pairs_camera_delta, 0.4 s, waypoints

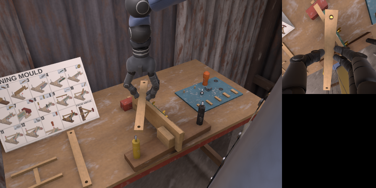R 6 0 970, 4 81 58, 100 2 -9, 26, tips 0 -24 176, 15 24 177, -15 24 178. Base. Camera 1593, -3 -81 -59

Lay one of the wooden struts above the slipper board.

position x=-16 y=+4 z=+2 rotation rx=-0.7 ry=-0.2 rz=-0.4 grip=-15 thumb thumb_x=+0 thumb_y=+24 thumb_z=-11 index index_x=+0 index_y=-19 index_z=-7 middle middle_x=+0 middle_y=-20 middle_z=-7 | base forward=+0 left=+0 turn_left=-0.1
